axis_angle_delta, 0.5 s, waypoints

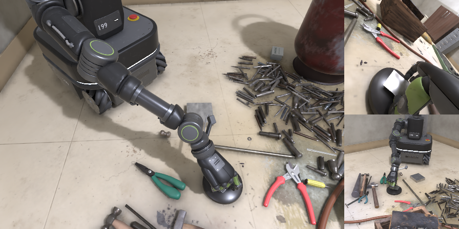R 704 -89 32, 8 0 -100, 100 -5 8, 28, tips 19 21 98, 19 80 97, 6 50 61, -12 47 56, -26 45 51. Camera 787 -365 672, -45 44 -77, 73 69 -3

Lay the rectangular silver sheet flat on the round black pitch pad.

position: 0.0 0.0 0.0; gripper: 3.3; thumb: 0.0 -0.3 0.1; index: 0.0 0.3 0.1; middle: 0.0 0.0 0.1; ring: 0.0 0.0 0.0; little: 0.0 0.0 0.0
